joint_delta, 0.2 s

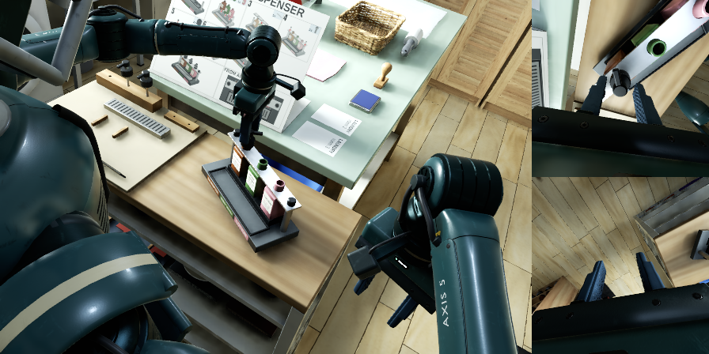R joints 102 76 -80 118 -77 108 -135, 358 -340 1075, 0 0 -100, 1 100 0, 46. L joints 81 23 -76 75 79 -98 164, 548 116 955, 1 0 -100, -92 -40 -1, 40. Torso joints 389. Base. Camera 5 -396 1536, 57 46 -69, 73 -66 16

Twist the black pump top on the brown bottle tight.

R502499501499502502500500 L481501493501487519497500 T499 B500500500
